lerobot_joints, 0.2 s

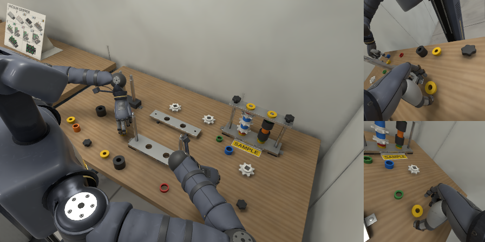R joints 86 52 -104 129 41 -90 124, 480 -209 69, 11 13 -98, 78 -63 0, 50, tips 15 3 124, 15 91 126, 6 44 74, -10 40 66, -22 39 60. L joints 55 71 -66 112 113 -77 -80, 372 262 51, 0 0 -100, 40 91 0, 54, tips 15 -12 125, 24 -81 125, 6 -82 125, -10 -40 66, -22 -39 60. Torso joints 642. Camera 79 -514 849, 48 55 -69, 78 -62 4
{"right_j1.pos": 86.2, "right_j2.pos": 52.2, "right_j3.pos": -103.6, "right_j4.pos": 129.0, "right_j5.pos": 40.6, "right_j6.pos": -89.7, "right_j7.pos": 124.5, "right_grip.pos": 52, "right_thumb_x.pos": 15.4, "right_thumb_y.pos": 2.5, "right_thumb_z.pos": 124.1, "right_index_x.pos": 15.0, "right_index_y.pos": 90.6, "right_index_z.pos": 125.7, "right_middle_x.pos": 6.0, "right_middle_y.pos": 43.7, "right_middle_z.pos": 74.0, "right_ring_x.pos": -10.0, "right_ring_y.pos": 40.3, "right_ring_z.pos": 66.1, "right_little_x.pos": -21.6, "right_little_y.pos": 38.9, "right_little_z.pos": 59.7, "left_j1.pos": 54.8, "left_j2.pos": 71.0, "left_j3.pos": -66.2, "left_j4.pos": 112.0, "left_j5.pos": 112.6, "left_j6.pos": -77.0, "left_j7.pos": -80.5, "left_grip.pos": 56, "left_thumb_x.pos": 15.2, "left_thumb_y.pos": -12.1, "left_thumb_z.pos": 124.5, "left_index_x.pos": 23.8, "left_index_y.pos": -81.0, "left_index_z.pos": 125.4, "left_middle_x.pos": 6.1, "left_middle_y.pos": -81.6, "left_middle_z.pos": 125.4, "left_ring_x.pos": -9.9, "left_ring_y.pos": -40.3, "left_ring_z.pos": 66.1, "left_little_x.pos": -21.6, "left_little_y.pos": -38.6, "left_little_z.pos": 59.5, "t1.pos": 642.3}

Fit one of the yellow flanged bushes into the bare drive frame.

{"right_j1.pos": 86.2, "right_j2.pos": 52.3, "right_j3.pos": -103.6, "right_j4.pos": 129.1, "right_j5.pos": 40.6, "right_j6.pos": -89.7, "right_j7.pos": 124.5, "right_grip.pos": 52, "right_thumb_x.pos": 15.3, "right_thumb_y.pos": 2.2, "right_thumb_z.pos": 124.1, "right_index_x.pos": 15.1, "right_index_y.pos": 90.2, "right_index_z.pos": 125.1, "right_middle_x.pos": 6.0, "right_middle_y.pos": 43.7, "right_middle_z.pos": 74.1, "right_ring_x.pos": -10.0, "right_ring_y.pos": 40.3, "right_ring_z.pos": 66.2, "right_little_x.pos": -21.4, "right_little_y.pos": 38.9, "right_little_z.pos": 59.8, "left_j1.pos": 52.7, "left_j2.pos": 70.2, "left_j3.pos": -67.0, "left_j4.pos": 110.7, "left_j5.pos": 111.0, "left_j6.pos": -75.1, "left_j7.pos": -82.2, "left_grip.pos": 38, "left_thumb_x.pos": 15.2, "left_thumb_y.pos": -21.8, "left_thumb_z.pos": 124.5, "left_index_x.pos": 23.8, "left_index_y.pos": -69.7, "left_index_z.pos": 125.4, "left_middle_x.pos": 6.1, "left_middle_y.pos": -69.8, "left_middle_z.pos": 125.4, "left_ring_x.pos": -9.9, "left_ring_y.pos": -40.3, "left_ring_z.pos": 66.3, "left_little_x.pos": -21.0, "left_little_y.pos": -38.6, "left_little_z.pos": 60.2, "t1.pos": 642.4}
